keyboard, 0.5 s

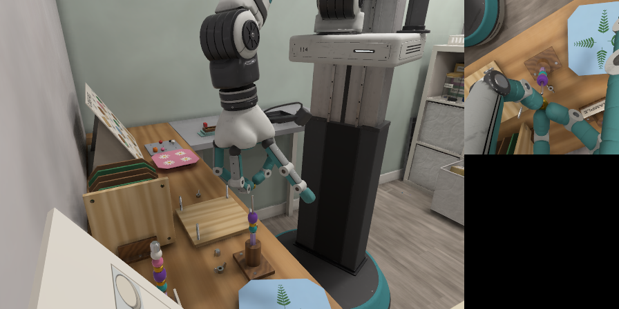R 30 259 474, 13 99 1, -85 12 -52, 8, tips 0 -11 133, 107 -35 135, 8 10 132, -7 9 132, -108 -35 134. Camera 444, -1 38 92, 100 2 0

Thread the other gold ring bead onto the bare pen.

> d1 f11 w1 x3
